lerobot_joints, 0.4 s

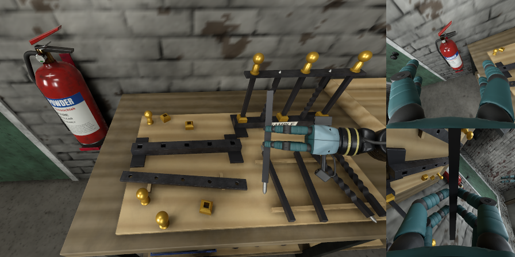R joints -20 55 26 127 -61 60 80, 413 -209 215, 39 87 -29, -57 48 67, 8, tips 19 -7 129, 19 17 130, -19 16 130, -19 -8 130. L joints -3 78 67 119 -96 97 -95, 395 458 461, 86 6 -51, -14 -93 -35, 112, tips 19 66 131, 19 -66 131, -19 -66 131, -19 66 131. Torso joints 761. Base. Head -3 46. Camera 132 -3 548, 69 -3 -72, -4 -100 0
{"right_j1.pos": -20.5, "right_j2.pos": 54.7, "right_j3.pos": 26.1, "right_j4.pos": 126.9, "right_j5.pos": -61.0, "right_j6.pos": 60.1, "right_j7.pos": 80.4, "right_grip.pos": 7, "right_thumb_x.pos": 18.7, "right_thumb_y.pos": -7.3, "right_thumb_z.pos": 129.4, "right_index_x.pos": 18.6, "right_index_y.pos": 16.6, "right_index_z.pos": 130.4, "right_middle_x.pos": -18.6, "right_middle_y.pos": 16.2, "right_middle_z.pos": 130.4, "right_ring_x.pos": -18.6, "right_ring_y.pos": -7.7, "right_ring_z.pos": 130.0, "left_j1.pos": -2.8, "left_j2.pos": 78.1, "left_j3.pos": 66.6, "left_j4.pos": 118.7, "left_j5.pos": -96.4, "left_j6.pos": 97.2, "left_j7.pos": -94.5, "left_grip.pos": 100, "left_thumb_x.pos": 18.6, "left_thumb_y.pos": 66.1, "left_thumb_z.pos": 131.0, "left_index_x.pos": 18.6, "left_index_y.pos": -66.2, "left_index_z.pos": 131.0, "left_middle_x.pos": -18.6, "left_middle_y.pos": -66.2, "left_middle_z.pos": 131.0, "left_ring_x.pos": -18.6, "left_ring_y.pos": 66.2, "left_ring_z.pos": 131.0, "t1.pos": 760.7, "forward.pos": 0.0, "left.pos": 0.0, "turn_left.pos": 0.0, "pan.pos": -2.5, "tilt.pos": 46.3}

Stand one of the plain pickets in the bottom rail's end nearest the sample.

{"right_j1.pos": 6.6, "right_j2.pos": 58.1, "right_j3.pos": -4.8, "right_j4.pos": 107.1, "right_j5.pos": -42.9, "right_j6.pos": 60.1, "right_j7.pos": 106.1, "right_grip.pos": 0, "right_thumb_x.pos": 18.6, "right_thumb_y.pos": 14.8, "right_thumb_z.pos": 116.4, "right_index_x.pos": 18.6, "right_index_y.pos": -19.6, "right_index_z.pos": 107.5, "right_middle_x.pos": -18.6, "right_middle_y.pos": -20.6, "right_middle_z.pos": 107.0, "right_ring_x.pos": -18.6, "right_ring_y.pos": 25.5, "right_ring_z.pos": 106.0, "left_j1.pos": -2.8, "left_j2.pos": 77.9, "left_j3.pos": 66.7, "left_j4.pos": 118.9, "left_j5.pos": -96.4, "left_j6.pos": 97.3, "left_j7.pos": -94.6, "left_grip.pos": 100, "left_thumb_x.pos": 18.6, "left_thumb_y.pos": 66.1, "left_thumb_z.pos": 131.0, "left_index_x.pos": 18.6, "left_index_y.pos": -66.2, "left_index_z.pos": 131.0, "left_middle_x.pos": -18.6, "left_middle_y.pos": -66.2, "left_middle_z.pos": 131.0, "left_ring_x.pos": -18.6, "left_ring_y.pos": 66.2, "left_ring_z.pos": 131.0, "t1.pos": 761.4, "forward.pos": 0.0, "left.pos": 0.0, "turn_left.pos": 0.0, "pan.pos": -2.5, "tilt.pos": 46.3}
